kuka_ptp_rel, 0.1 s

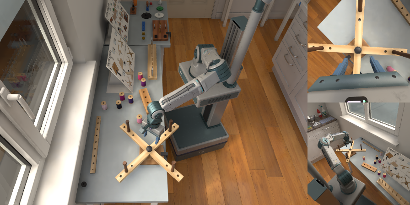R joints -77 59 -62 87 60 60 145, 530 395 942, 14 9 -99, 60 -80 1, 67. Torso joints 539. Base. Camera 701 989 2065, -18 -58 -79, -96 29 0

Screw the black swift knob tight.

PTP_REL {A1 -2.22, A2 -3.16, A3 -0.32, A4 4.57, A5 1.40, A6 -4.64, A7 -4.98}
GRIP(71.8)
